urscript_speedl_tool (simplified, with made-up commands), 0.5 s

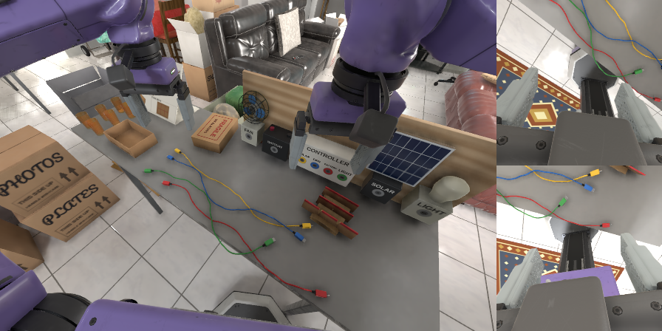R 129 228 204, 0 100 -1, 99 0 -11, 94. L -180 243 338, 0 100 -1, 99 0 -11, 94. Base. Camera 616, 0 76 65, 100 0 0

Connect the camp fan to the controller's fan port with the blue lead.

right: speedl(in_tool([-0.001, 0.001, 0.001, 0.00, 0.00, 0.00]), a=5)
right: rq_move(0)
left: speedl(in_tool([0.001, 0.001, 0.001, 0.00, 0.00, 0.00]), a=5)
left: rq_move(0)
set_base([-0.002, 0.000, -0.260])
